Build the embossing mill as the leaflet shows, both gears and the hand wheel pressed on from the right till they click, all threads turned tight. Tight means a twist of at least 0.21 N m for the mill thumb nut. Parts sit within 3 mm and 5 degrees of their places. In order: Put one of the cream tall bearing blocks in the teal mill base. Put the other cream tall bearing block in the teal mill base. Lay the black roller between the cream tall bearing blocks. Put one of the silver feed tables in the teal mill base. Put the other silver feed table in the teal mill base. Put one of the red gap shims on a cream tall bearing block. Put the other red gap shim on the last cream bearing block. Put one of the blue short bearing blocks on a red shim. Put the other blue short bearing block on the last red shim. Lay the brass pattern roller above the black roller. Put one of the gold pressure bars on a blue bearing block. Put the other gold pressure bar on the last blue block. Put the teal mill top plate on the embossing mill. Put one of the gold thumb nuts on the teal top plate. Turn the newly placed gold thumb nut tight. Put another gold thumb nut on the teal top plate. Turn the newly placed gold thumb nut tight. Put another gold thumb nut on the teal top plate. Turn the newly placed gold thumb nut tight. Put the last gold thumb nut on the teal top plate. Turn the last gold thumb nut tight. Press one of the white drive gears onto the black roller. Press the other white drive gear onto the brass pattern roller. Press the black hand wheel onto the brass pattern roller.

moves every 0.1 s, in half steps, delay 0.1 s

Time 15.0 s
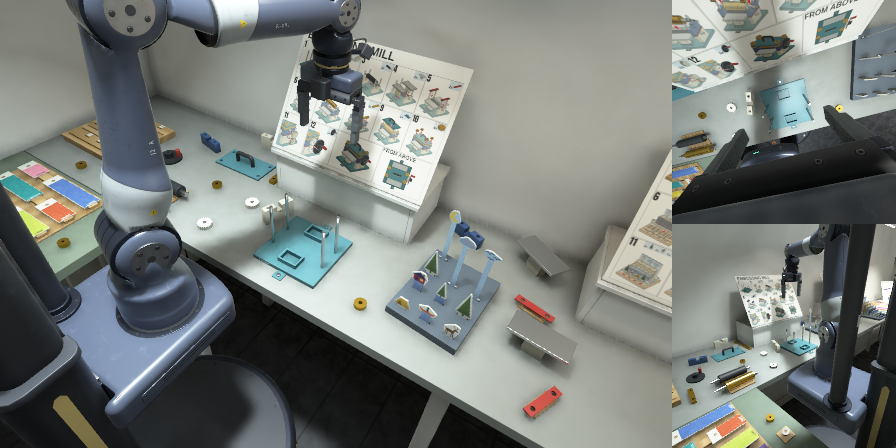C542 R503611437500600500584500446110e436540386

hold
R500490498
R498476498
R487452493
R468428489502498498490
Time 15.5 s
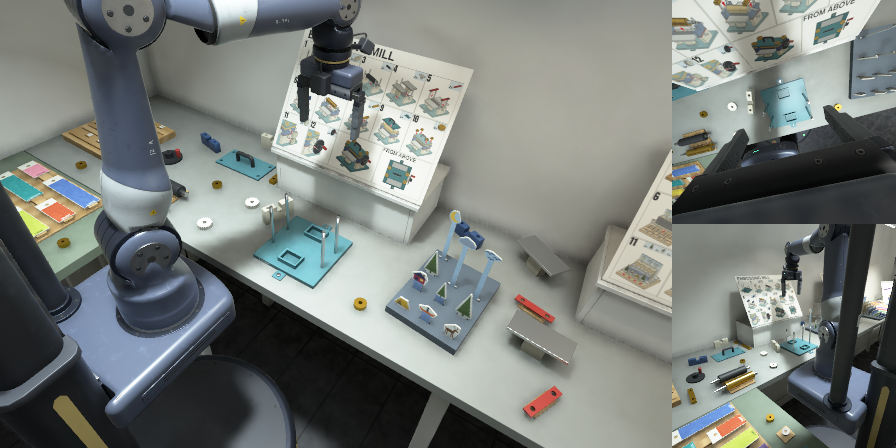C542 R502608437500600499584500446110e436540385

R441424500505496497500
R415436523505496497500
R409460552505498497500
R411480579507496497500
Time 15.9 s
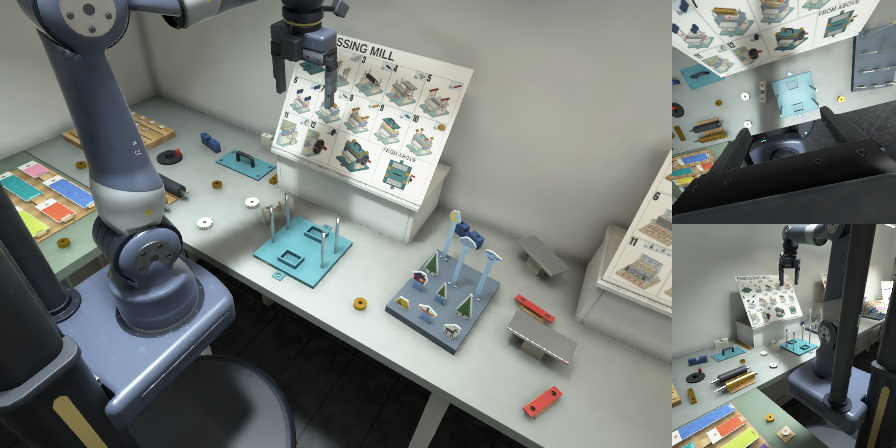C542 R488593440503600503585499448100e427539379

R421496600507496497500
R431510610507496497500
R442520617509496498500
R450528618509494498500
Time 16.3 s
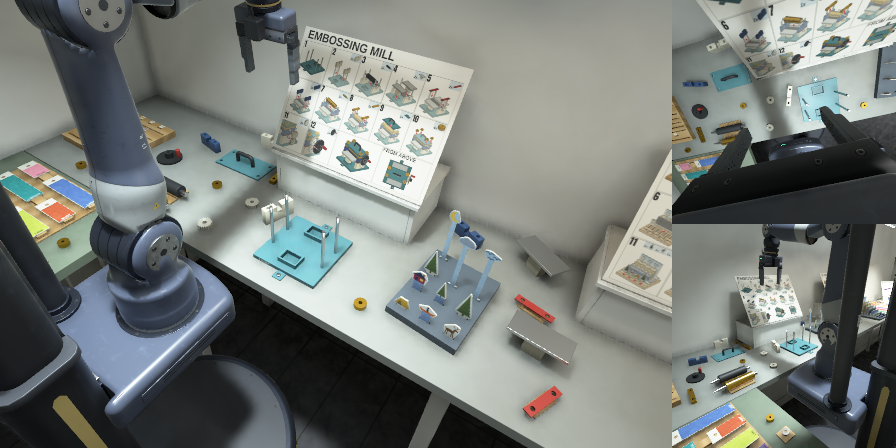C542 R471593461506600507587499450100e427539381

R458534622509494498500
R466540622509496498500
R472548621
R478554620506498499500
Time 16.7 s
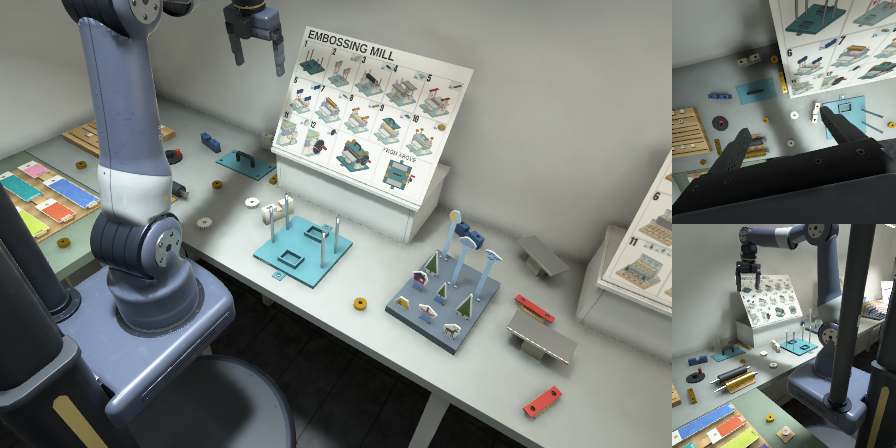C542 R462600488507599513588499453100e431541397

R485560617506498499500
R490564614504498499500
R497572610
R503580603
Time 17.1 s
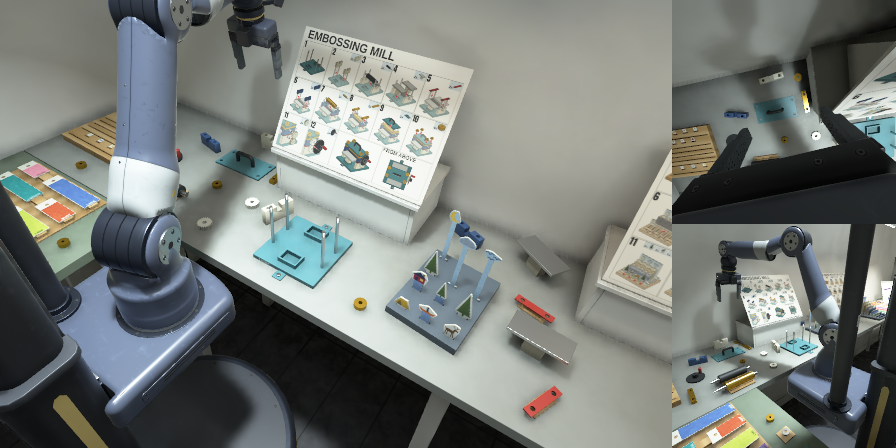C542 R459613513508599515589500454100e434550419

R509592594
R516598579
R515604552
R509606524
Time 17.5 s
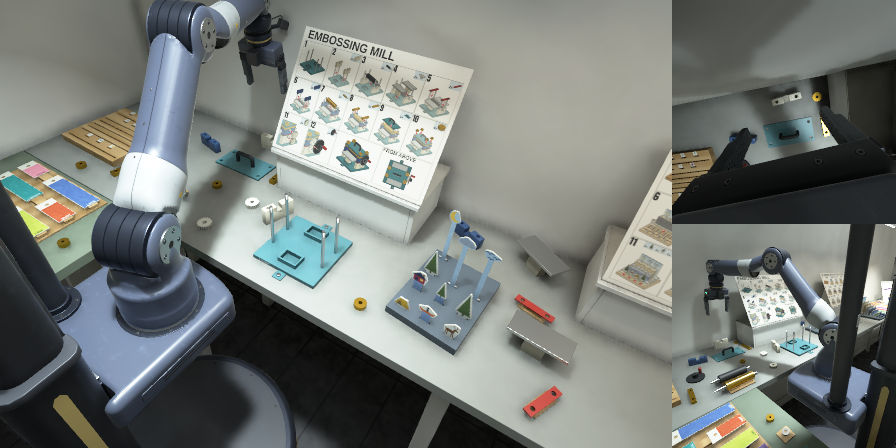C542 R460633532508599515589500454100e437565439

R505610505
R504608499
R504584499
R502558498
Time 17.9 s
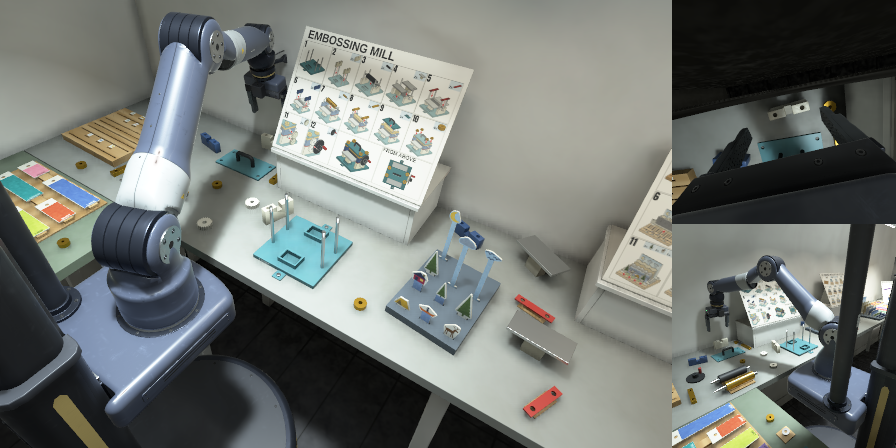C542 R461657534508599515589500454100e438572445

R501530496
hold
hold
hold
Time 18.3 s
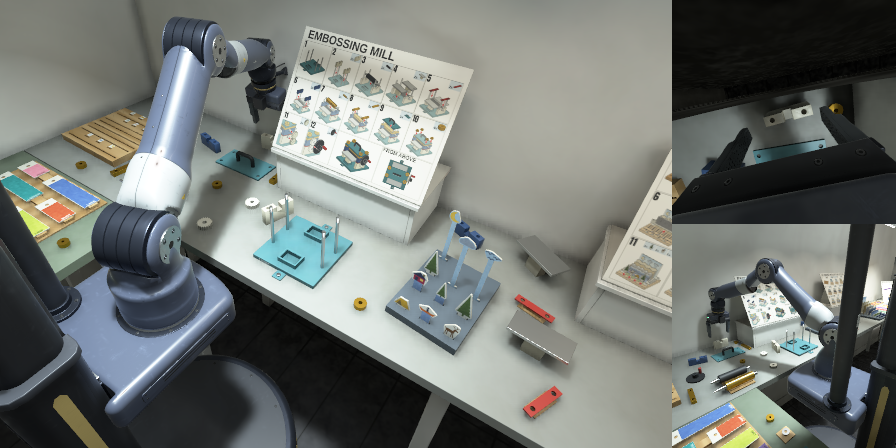C542 R461663534508598515589500454100e439575447

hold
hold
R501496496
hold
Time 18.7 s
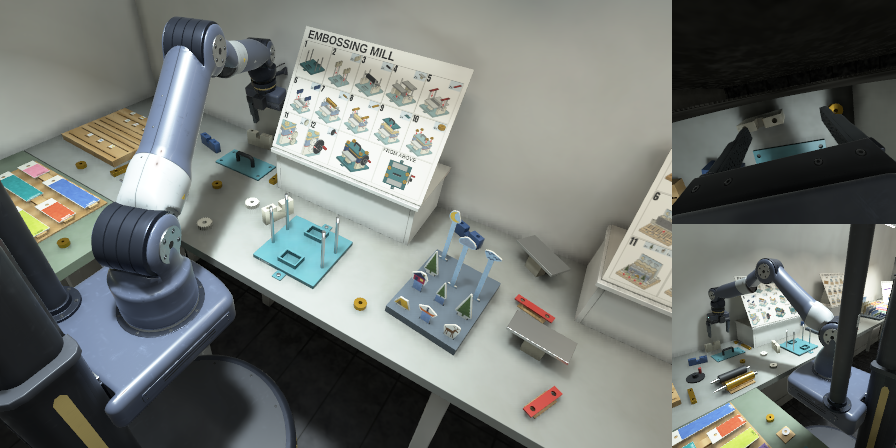C542 R461662534508598515589500454100e439575447

hold
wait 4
R489496502
R476496509
R455500519
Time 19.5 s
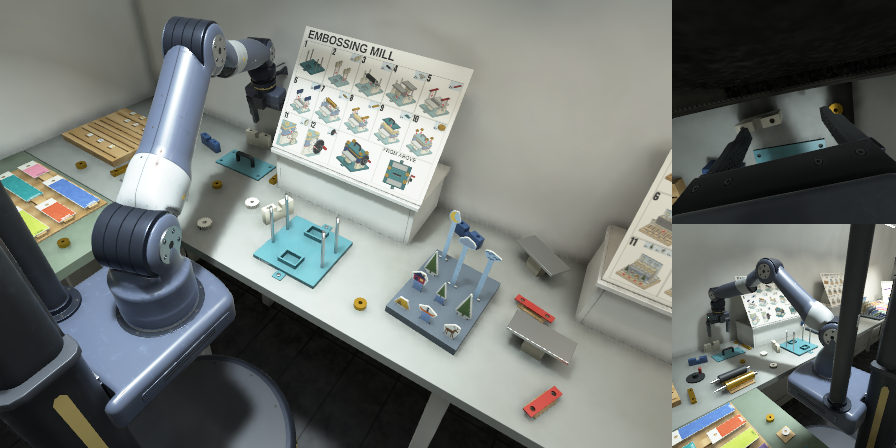C542 R460662534508598515589500454100e439575447

R446506525
R457512517
R478514508
R491510502
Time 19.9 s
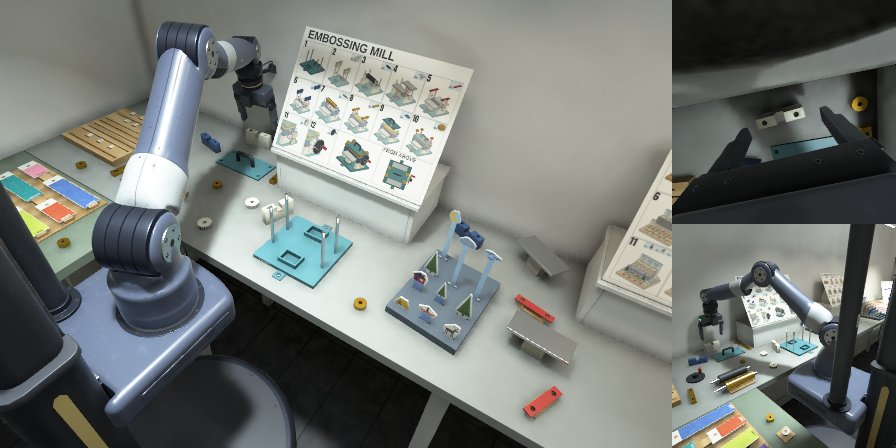C542 R450664539508598515589500454100e434578450

hold
hold
hold
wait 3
R498506498
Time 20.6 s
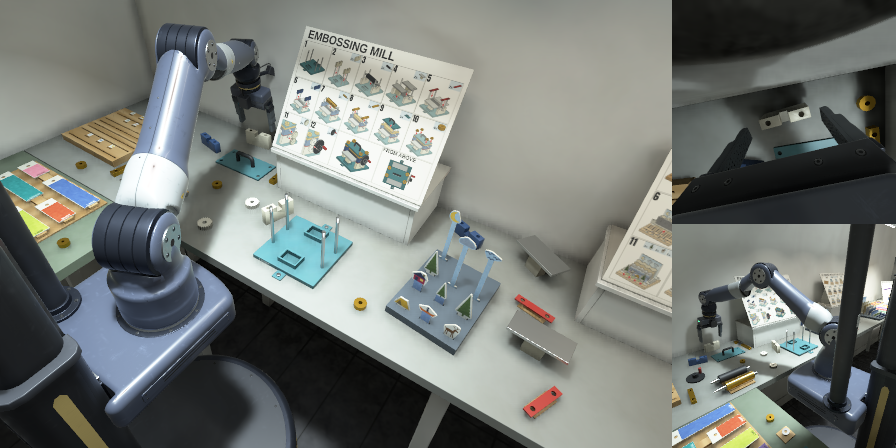C542 R449665539508598515589500454100e434579451

R498516498
R498528498
R500536498
R501532496
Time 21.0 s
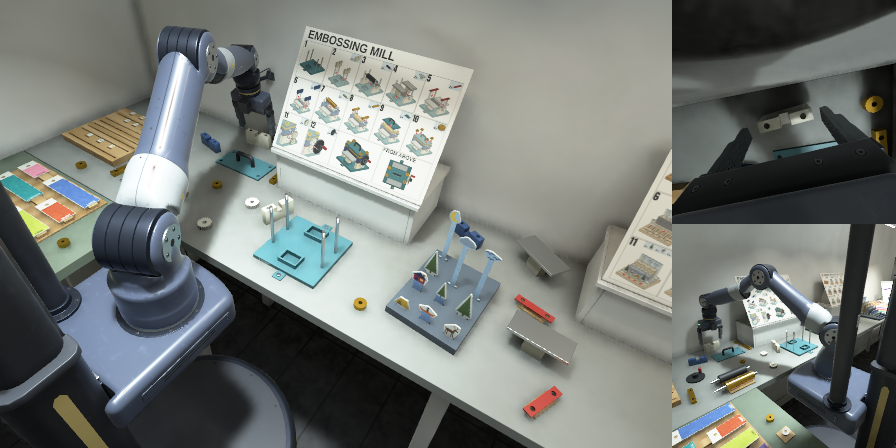C542 R449670539508598515589500454100e434580451

R501520496
R500508498
hold
hold
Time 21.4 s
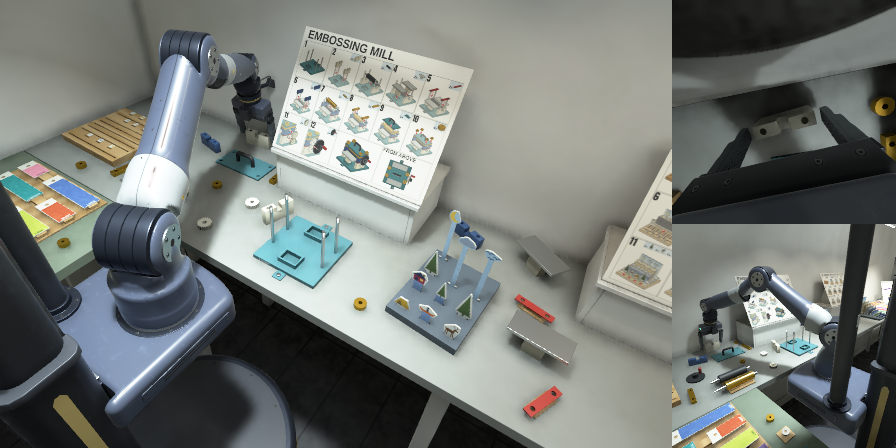C542 R449675539508598515589500454100e434582453

R500496498500500500473
hold
hold
hold
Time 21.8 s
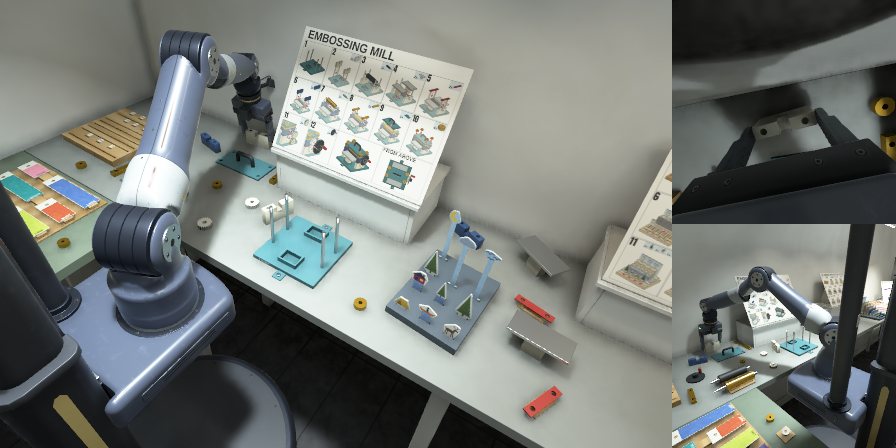C542 R449674539508598515589500454084e434582453

hold
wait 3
R499484496500498500500
R499466487500496500500
R496450460502488500500
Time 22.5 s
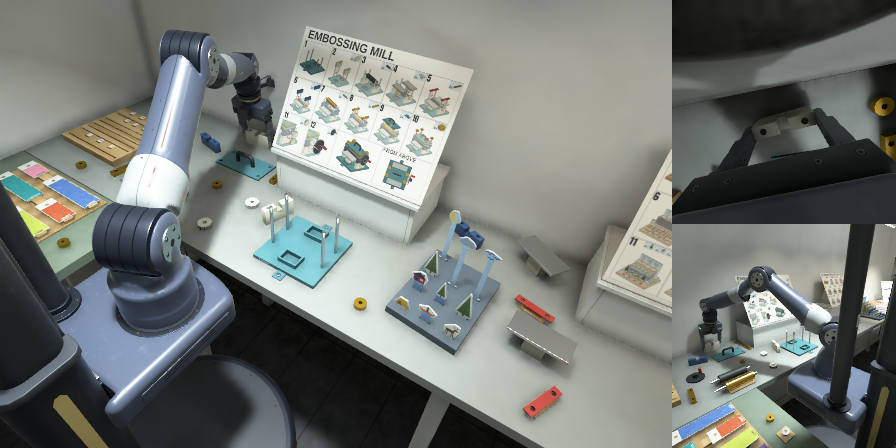C542 R449674539508599515589500455083e434582453

R493442429500480500500
R489442399500472500500
R490450385500464500500
R491456378500458500500
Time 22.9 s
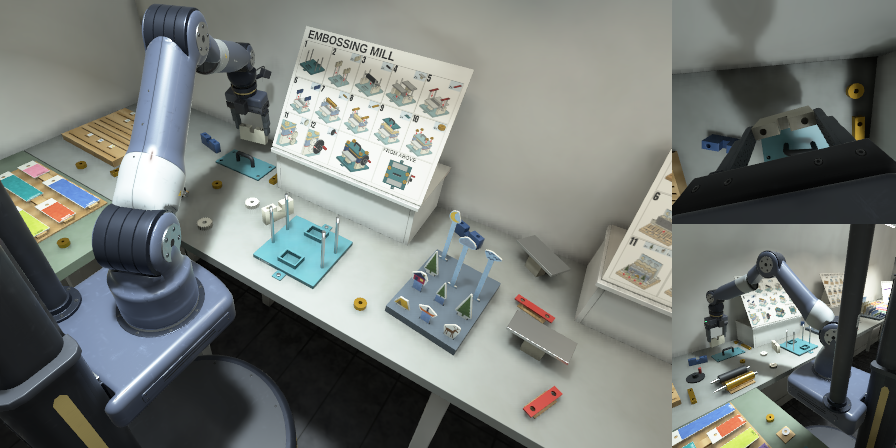C542 R447662525506598517595500468083e433566440

R494462374498454500500
R498464375498452500500
R502464374498450502500
R509466373498448502500
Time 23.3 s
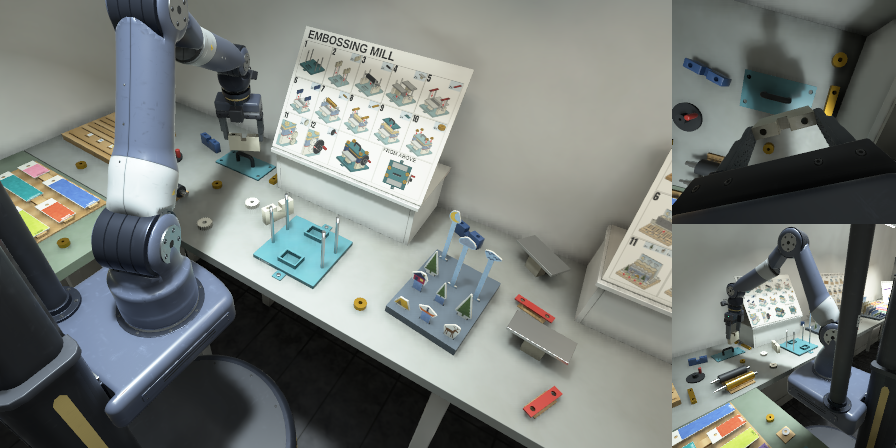C542 R446654499500598518600500502083e432549418

R513466374500446500500
R518466375500448500500
R527466375498448500500
R536466379498448500500
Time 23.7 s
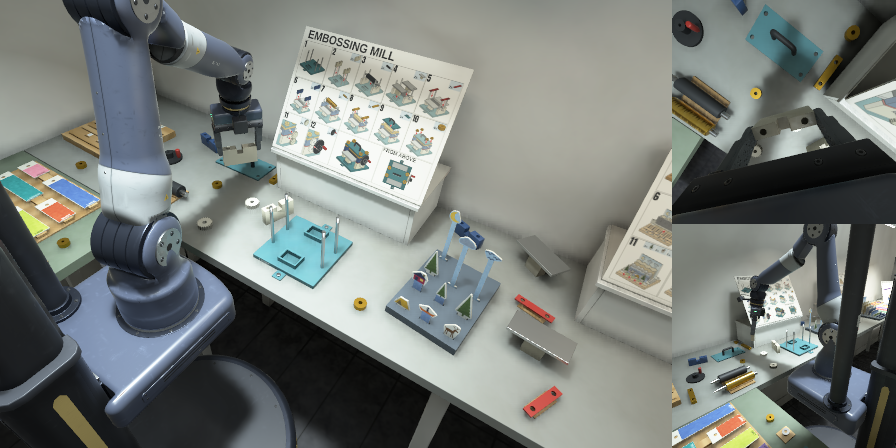C542 R448647471493598517591500541083e430541395

R547466383498452500500
R560468390498456500500
R572472401498460500500
R582482421498466500500
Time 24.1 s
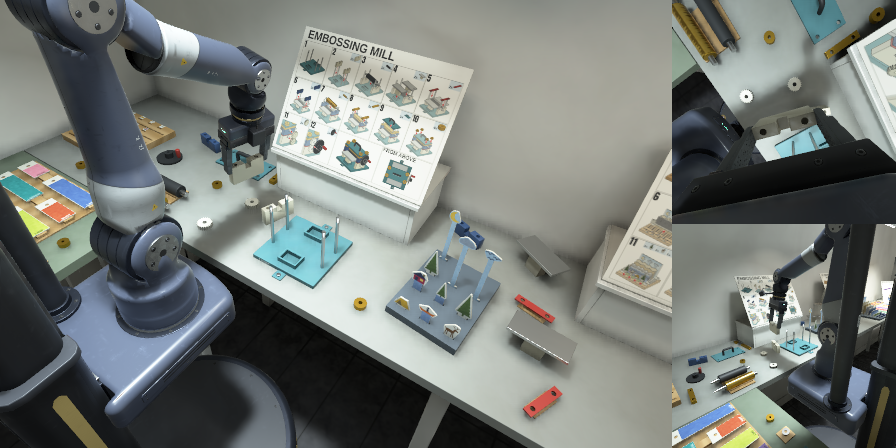C542 R458639446487598513571500571083e425539378

R584494442500472498500
R562510466498482498500
R534518487498492500500
R515512497500496500500
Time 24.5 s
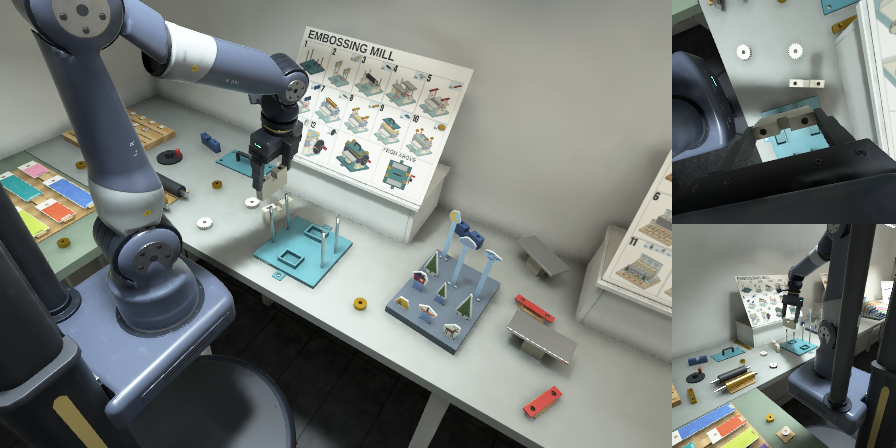C542 R474638433485598510555500584083e427539379

R506504499
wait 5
R500500500
hold
hold
